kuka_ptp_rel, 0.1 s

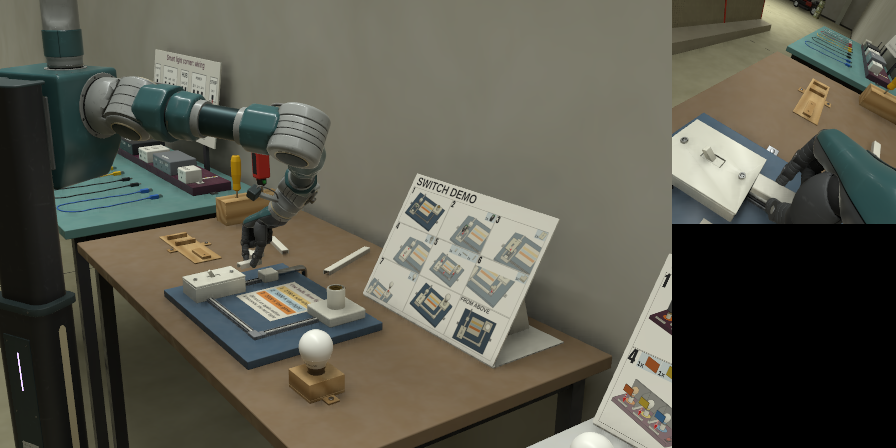R joints 48 86 -84 115 118 -42 -57, 315 -242 60, -24 12 -96, 41 91 2, 7, tips 17 30 125, 16 59 126, 6 45 62, -10 43 56, -22 42 51. Torso joints 777. Base. Camera -1096 -1207 688, 84 44 -31, 46 -89 -1

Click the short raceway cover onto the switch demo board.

GRIP(0.0)
